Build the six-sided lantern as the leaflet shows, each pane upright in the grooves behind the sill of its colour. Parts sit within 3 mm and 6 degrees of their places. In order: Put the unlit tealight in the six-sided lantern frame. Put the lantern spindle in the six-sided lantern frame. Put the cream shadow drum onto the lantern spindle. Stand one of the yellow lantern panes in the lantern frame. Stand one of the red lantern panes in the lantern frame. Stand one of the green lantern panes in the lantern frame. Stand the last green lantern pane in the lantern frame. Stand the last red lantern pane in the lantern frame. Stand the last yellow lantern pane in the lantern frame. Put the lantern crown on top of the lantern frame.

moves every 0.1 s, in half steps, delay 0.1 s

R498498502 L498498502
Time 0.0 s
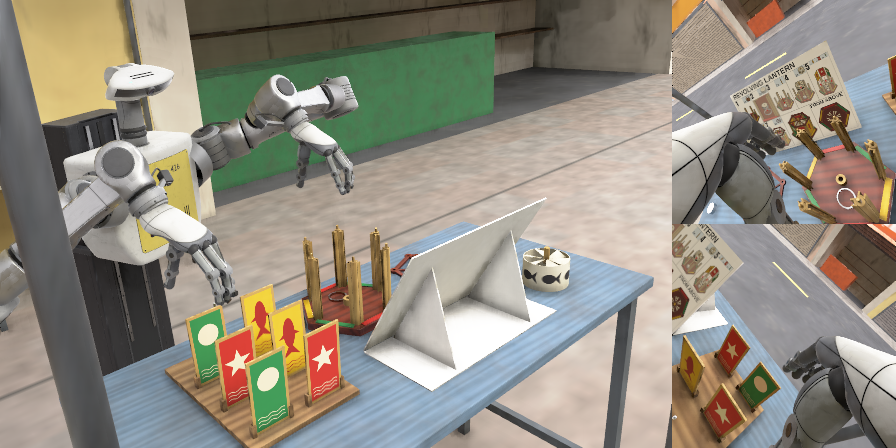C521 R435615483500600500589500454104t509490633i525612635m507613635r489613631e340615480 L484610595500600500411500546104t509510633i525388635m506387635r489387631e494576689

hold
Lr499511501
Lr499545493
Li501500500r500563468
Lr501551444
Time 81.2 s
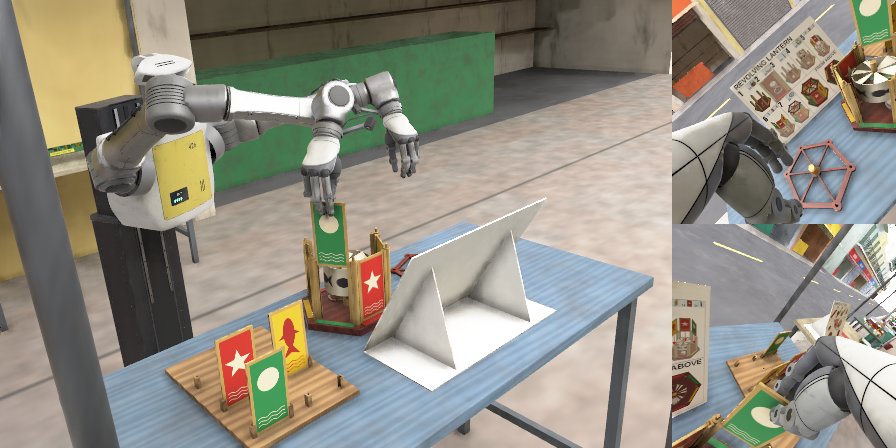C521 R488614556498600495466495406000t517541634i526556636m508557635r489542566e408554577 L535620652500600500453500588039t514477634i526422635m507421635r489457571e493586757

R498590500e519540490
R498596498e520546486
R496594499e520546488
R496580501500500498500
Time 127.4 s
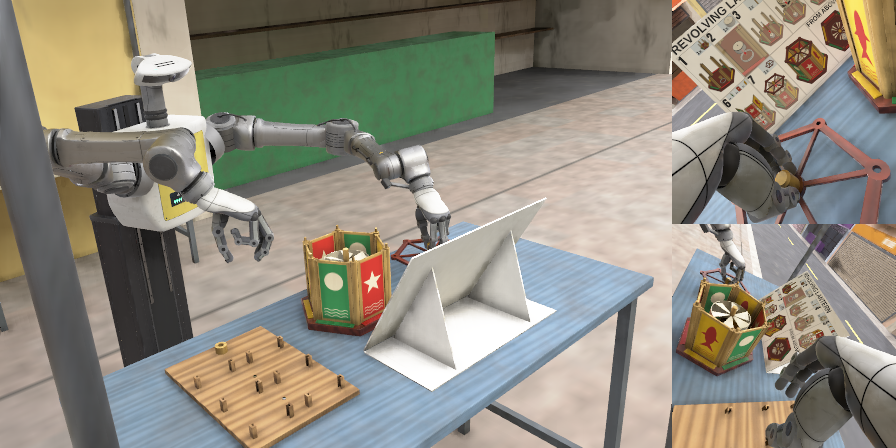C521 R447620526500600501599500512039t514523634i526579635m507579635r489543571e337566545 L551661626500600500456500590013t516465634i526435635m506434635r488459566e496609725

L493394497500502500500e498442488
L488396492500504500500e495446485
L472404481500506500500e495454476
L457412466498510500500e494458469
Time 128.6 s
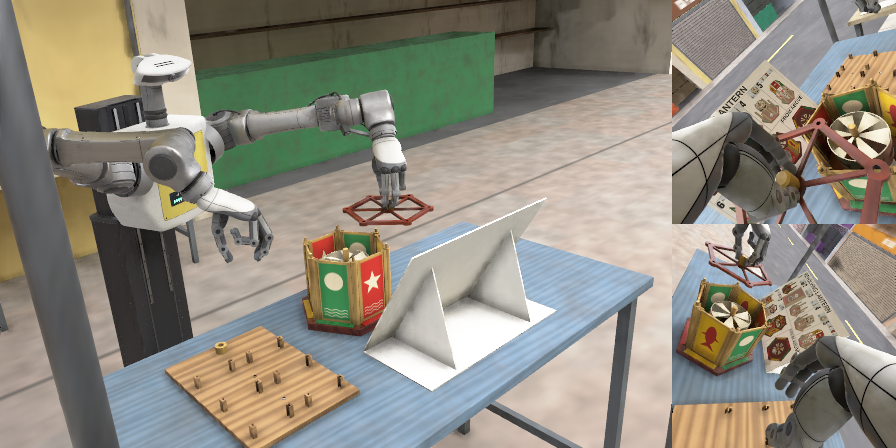C521 R447620526500600500599500512039t514523634i526579635m507579635r489543571e338566545 L518623596499600499481501598013t516465634i526435635m506434635r488459566e490588706

L420480434498518500500
L421488436498518500500
L423506437498516500500
L433524446498514500500
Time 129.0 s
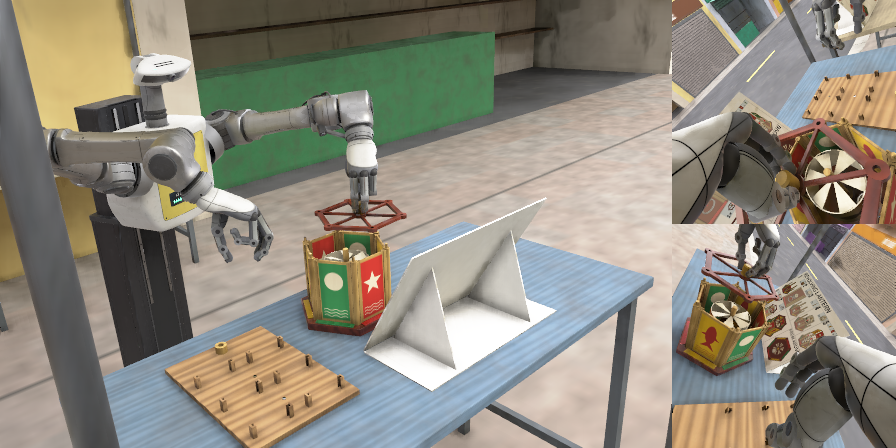C521 R447620526500600500599500512039t514523634i526579635m507579635r489543571e338566546 L501621582499600498494502600013t516465634i526435635m506434635r488459566e485588693

L455538468498510500500
L482544489
L496530501
L499510504
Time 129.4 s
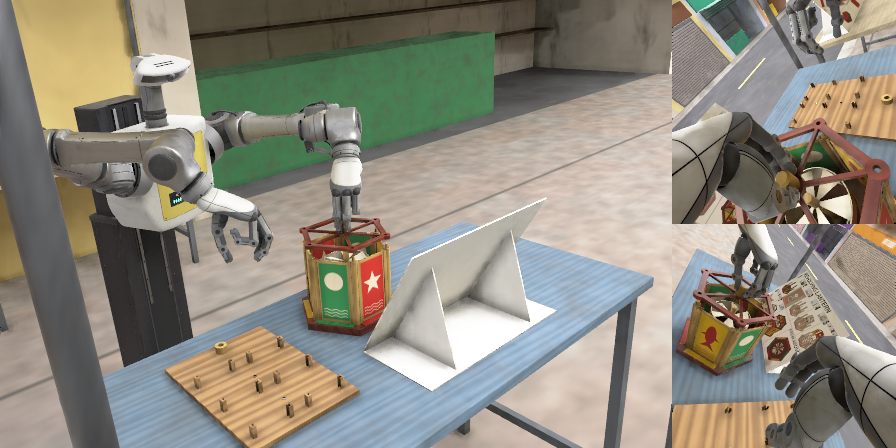C521 R447620526500600501599500512039t514523634i526579635m507579635r489543571e338566546 L496629577499600498498502600013t516465634i526435635m506434635r488459566e484593690

hold
hold
L499500504e497494494
L499504504e498498490
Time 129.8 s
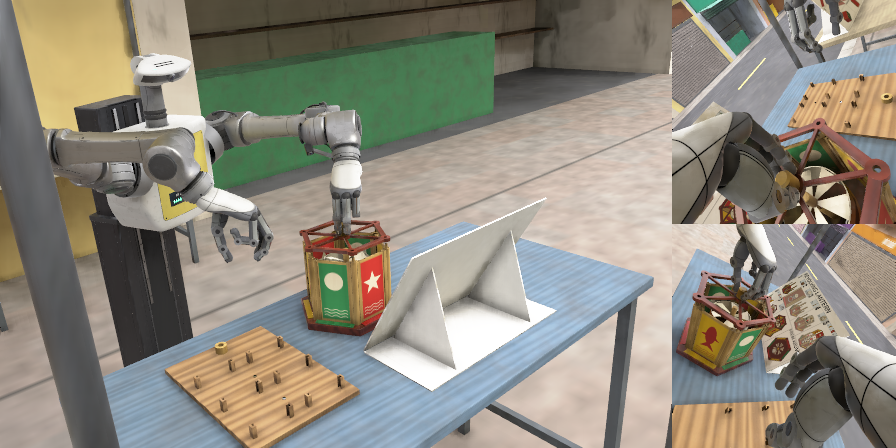C521 R447620526500600501599500512039t514523634i526579635m507579635r489543571e337566546 L495630577499600498498502600013t516465634i526435635m506434635r488459566e484592690

L499506504
L498508502
L498512502
L498512502
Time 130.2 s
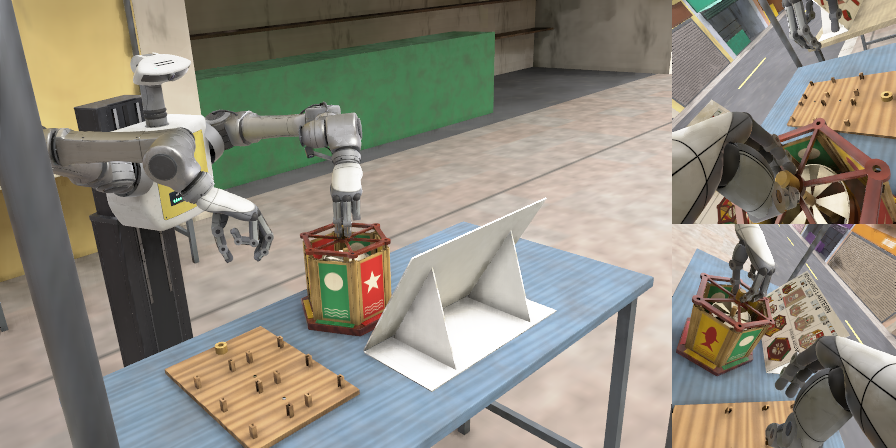C521 R447620526500600501599500512039t514523634i526579635m507579635r489543571e338565545 L495632577499600498498502600013t516465634i526436635m506434635r488459566e484593690

L499508504
hold
hold
hold
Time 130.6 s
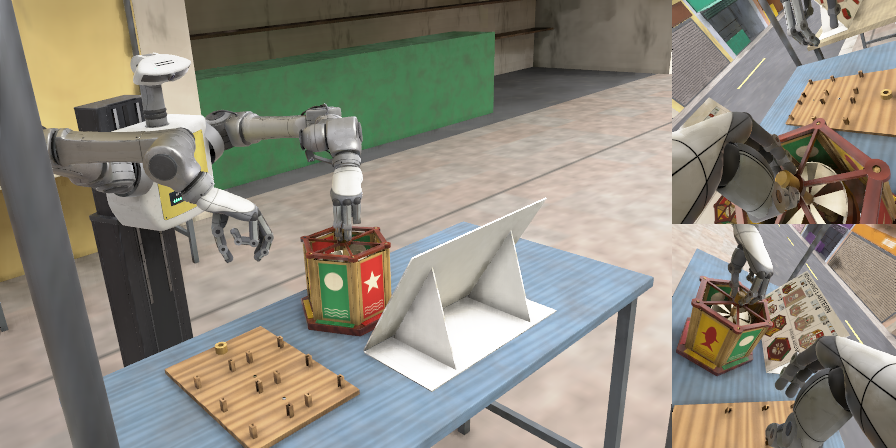C521 R447620526500600501599500512039t514523634i526579635m507579635r489543571e338565545 L495633577499600498498502600013t516465634i526436635m506434635r488459566e485594690

hold
hold
L499496504
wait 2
L499498504
hold
Lt502488497i499507498m500507498r501501501
L498500502t501496499i500502499m500502499r500500501
L498502502t500501500i500499500m500499500r500499500
Lr499499499
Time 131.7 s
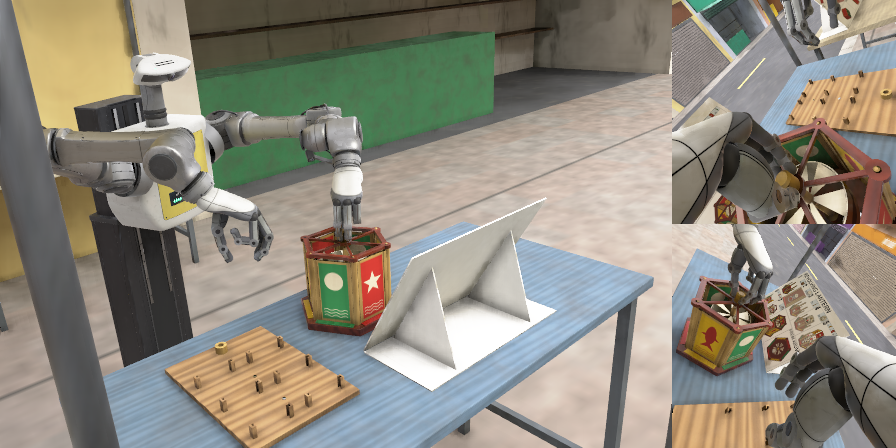C521 R447620526500600501599500512039t514523634i526579635m507579635r489543571e338565545 L496634577499600498498502600015t516466634i526435635m507433636r489459567e485594690

L499500504i499499500m500499500r500500499
Lt500501500
L499494504502500500500t500503500i500497500m500497500
L499466504t499507500i500492500m500493500r500499502
L499438506t499509500i500489500m500490500r500498504
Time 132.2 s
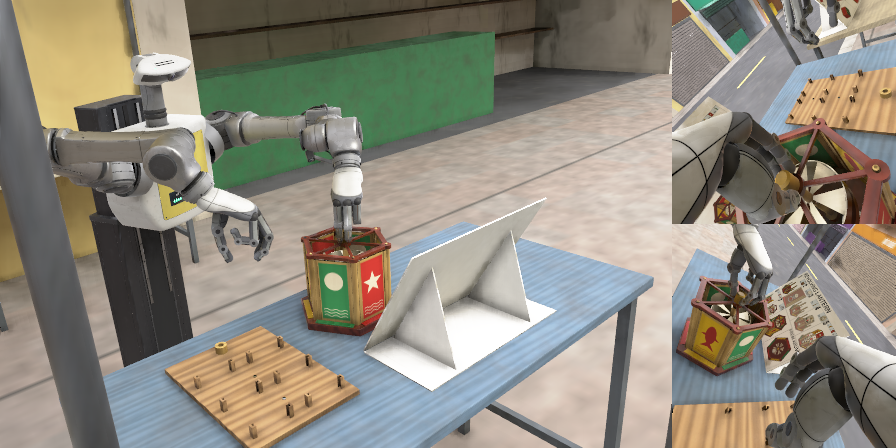C521 R447620526500600501599500512039t514523634i526579635m507579635r489543571e338565545 L496631577499600498498502600024t515470634i525430635m507429636r488459566e484593690

L504422534t499507500i500491500r501498504
L510424563t499504500r501499503e517460548
L519440590e528470574
L522458604e531484590
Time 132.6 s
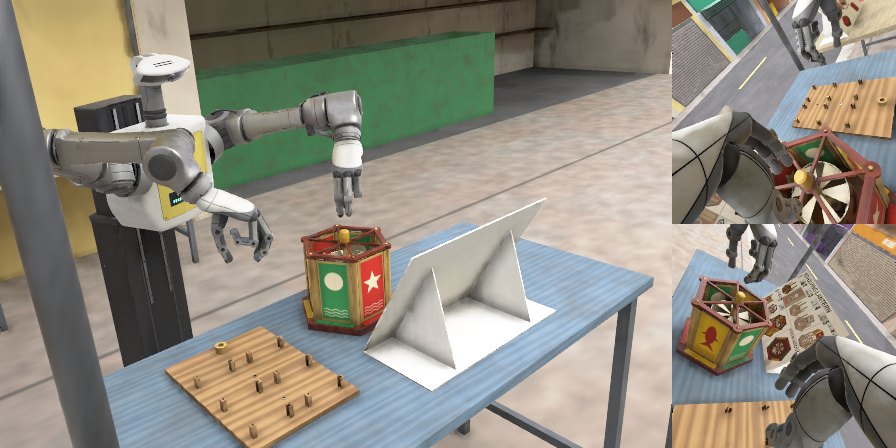C521 R447620526500600501599500512039t514523634i526579635m507579635r489543571e338565545 L497618586499600498498502600039t514476634i525421635m507422636r489457570e486587696

L525470609e530496594
L523476608e524498593
L518482594e517498578
L514486575e510498561
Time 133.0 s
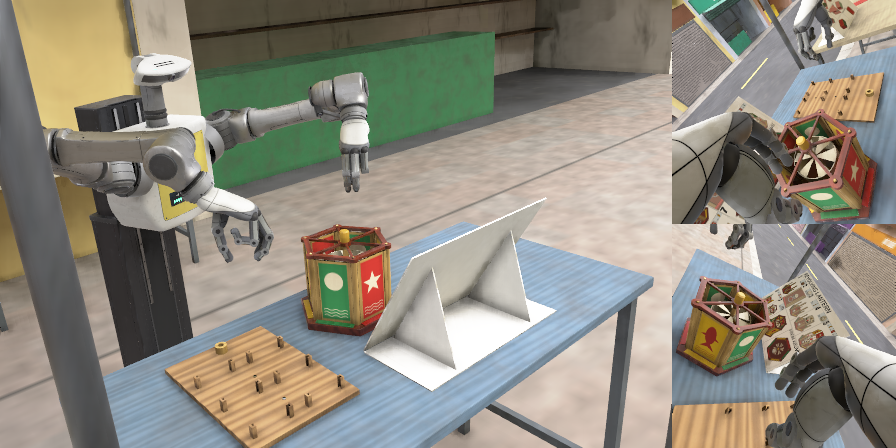C521 R447620526500600501599500512039t514523634i526579635m507579635r489543571e338566545 L503611610500600497498503600039t514477634i526421635m507422636r489457571e494584721

L508492543
hold
hold
L498498502500500500500
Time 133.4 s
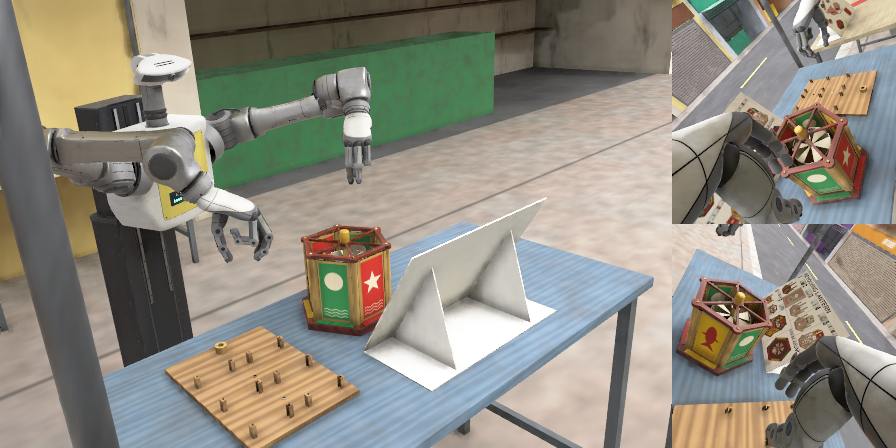C521 R447620526500600501599500512039t514523634i526579635m507579635r489543571e338565545 L504611615499600498498502600039t514477634i526421635m507422636r489457571e494583725

hold
hold
hold
hold
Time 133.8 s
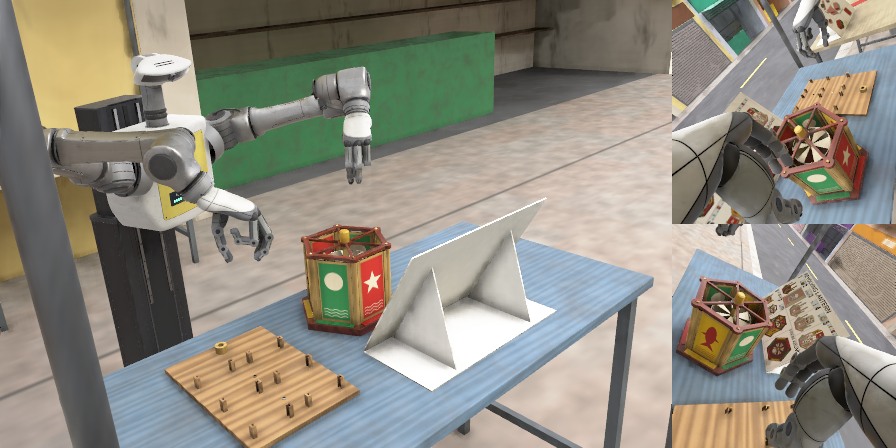C521 R447620526500600500599500512039t514523634i526579635m507579635r489543571e338565545 L504610615499600498498502600039t514477634i526421635m507422636r489457571e494583726

hold
hold
hold
hold
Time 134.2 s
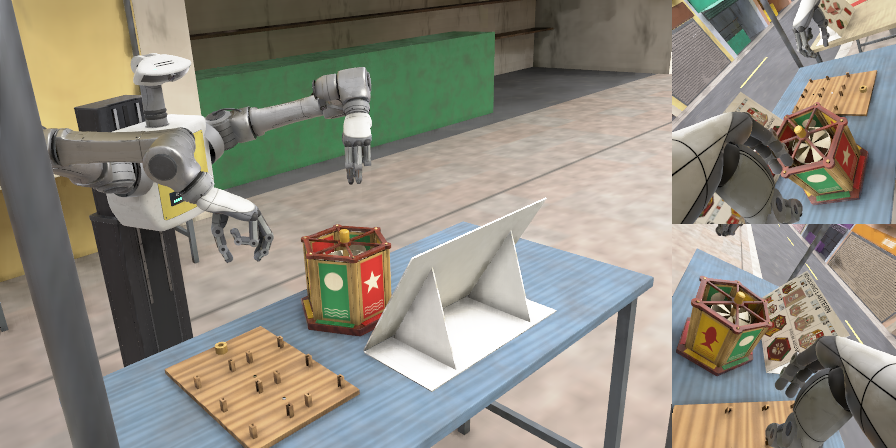C521 R447620526500600501599500512039t514523634i526579635m507579635r489543571e338565545 L504611615499600498498502600039t514477634i526421635m507422636r489457571e494583726

hold
hold
hold
hold
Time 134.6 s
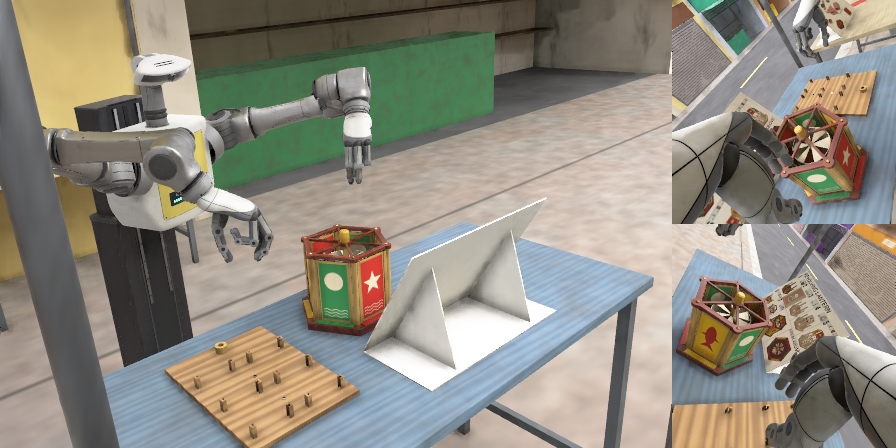C521 R447620526500600501599500512039t514523634i526579635m507579635r489543571e338565545 L504611615499600498498502600039t514477634i526421635m507422636r489457571e494583726

done
